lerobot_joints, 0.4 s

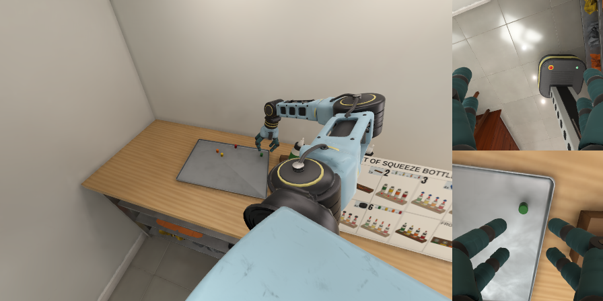R joints 65 106 -91 83 101 -66 125, 268 -655 90, 0 0 -100, -87 -49 0, 42, tips 19 -29 131, 19 29 131, -19 29 131, -19 -29 131. L joints 105 70 -94 103 -83 98 -57, 455 341 265, 0 0 -100, 0 -100 0, 112, tips 19 66 131, 19 -66 131, -19 -66 131, -19 66 131. Torso joints 782. Base. Head -54 44. Camera 100 -68 626, 42 -58 -70, -81 -58 0
{"right_j1.pos": 65.0, "right_j2.pos": 106.1, "right_j3.pos": -91.2, "right_j4.pos": 82.7, "right_j5.pos": 100.7, "right_j6.pos": -66.0, "right_j7.pos": 125.0, "right_grip.pos": 38, "right_thumb_x.pos": 18.7, "right_thumb_y.pos": -29.2, "right_thumb_z.pos": 130.9, "right_index_x.pos": 18.6, "right_index_y.pos": 29.1, "right_index_z.pos": 131.0, "right_middle_x.pos": -18.6, "right_middle_y.pos": 29.3, "right_middle_z.pos": 130.7, "right_ring_x.pos": -18.6, "right_ring_y.pos": -29.2, "right_ring_z.pos": 130.8, "left_j1.pos": 104.9, "left_j2.pos": 70.1, "left_j3.pos": -94.4, "left_j4.pos": 103.1, "left_j5.pos": -82.8, "left_j6.pos": 98.1, "left_j7.pos": -56.7, "left_grip.pos": 100, "left_thumb_x.pos": 18.6, "left_thumb_y.pos": 66.1, "left_thumb_z.pos": 131.0, "left_index_x.pos": 18.6, "left_index_y.pos": -66.1, "left_index_z.pos": 131.0, "left_middle_x.pos": -18.6, "left_middle_y.pos": -66.1, "left_middle_z.pos": 131.0, "left_ring_x.pos": -18.6, "left_ring_y.pos": 66.1, "left_ring_z.pos": 131.0, "t1.pos": 782.1, "forward.pos": 0.0, "left.pos": 0.0, "turn_left.pos": 0.0, "pan.pos": -54.5, "tilt.pos": 44.2}

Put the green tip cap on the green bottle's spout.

{"right_j1.pos": 64.1, "right_j2.pos": 104.1, "right_j3.pos": -93.1, "right_j4.pos": 81.8, "right_j5.pos": 101.3, "right_j6.pos": -63.0, "right_j7.pos": 124.2, "right_grip.pos": 38, "right_thumb_x.pos": 19.0, "right_thumb_y.pos": -29.2, "right_thumb_z.pos": 130.9, "right_index_x.pos": 18.6, "right_index_y.pos": 29.1, "right_index_z.pos": 131.5, "right_middle_x.pos": -18.6, "right_middle_y.pos": 29.1, "right_middle_z.pos": 130.7, "right_ring_x.pos": -18.6, "right_ring_y.pos": -29.5, "right_ring_z.pos": 131.3, "left_j1.pos": 104.9, "left_j2.pos": 70.1, "left_j3.pos": -94.4, "left_j4.pos": 103.1, "left_j5.pos": -82.8, "left_j6.pos": 98.1, "left_j7.pos": -56.7, "left_grip.pos": 100, "left_thumb_x.pos": 18.6, "left_thumb_y.pos": 66.1, "left_thumb_z.pos": 131.0, "left_index_x.pos": 18.6, "left_index_y.pos": -66.1, "left_index_z.pos": 131.0, "left_middle_x.pos": -18.6, "left_middle_y.pos": -66.1, "left_middle_z.pos": 131.0, "left_ring_x.pos": -18.6, "left_ring_y.pos": 66.1, "left_ring_z.pos": 131.0, "t1.pos": 782.1, "forward.pos": 0.0, "left.pos": 0.1, "turn_left.pos": 0.0, "pan.pos": -54.3, "tilt.pos": 44.3}
